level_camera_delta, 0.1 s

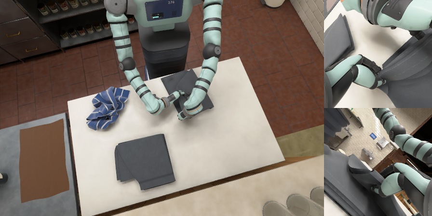R 76 1052 390, 53 80 28, 70 -61 38, 5, tips 13 33 103, 18 51 105, 4 51 105. L 103 1056 268, 38 90 20, 80 -43 42, 6, tips 14 -29 105, 19 -48 105, 3 -49 105. Base. Camera 1943, -4 96 28, 100 4 0

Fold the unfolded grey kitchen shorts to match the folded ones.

R498499500500500500511t499489501i500504500m499504500 L499499500500500500507t498505500i498494500m500494500 B500500500
